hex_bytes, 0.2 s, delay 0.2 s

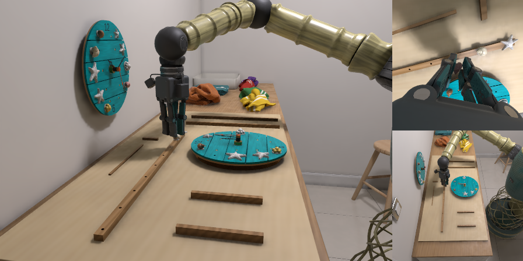R -65 240 843, 0 100 0, 68 0 73, 16. Base. Camera 317, 0 28 96, 100 1 0

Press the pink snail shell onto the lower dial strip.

6C99C87F17FE807A07EC5800800800
